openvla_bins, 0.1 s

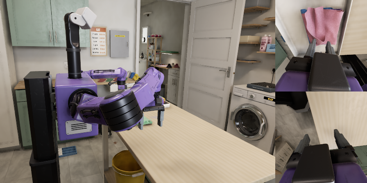R 57 147 835, -3 97 24, 91 -7 40, 85. L -131 62 1508, -2 97 25, 15 25 -96, 36. Base. Camera 1357, 2 -97 -24

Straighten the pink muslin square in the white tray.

128 128 128 128 128 128 231 129 131 128 128 120 126 87 128 128 128
